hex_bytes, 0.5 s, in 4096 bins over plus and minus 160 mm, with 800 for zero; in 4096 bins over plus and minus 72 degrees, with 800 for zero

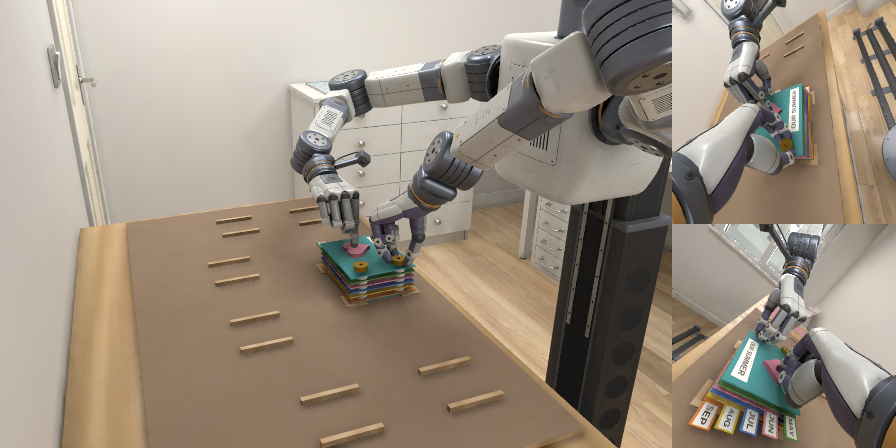R 23 442 976, 17 86 -48, 29 -51 -81, 0, tips 21 44 81, 17 50 125, 6 43 75, -10 40 66, -22 39 60. L 102 444 913, 0 100 0, 72 1 -69, 17, tips 17 -32 124, 24 -64 125, 5 -63 124, -10 -43 56, -22 -42 51. Base. Camera 518, -1 39 92, 100 2 0

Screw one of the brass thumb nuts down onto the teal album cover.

800800800800800800FFF8008008008008008008008008008008008008008008007F28067F58027FB90FFAB800800800800800800800800800800800800800800800800800800
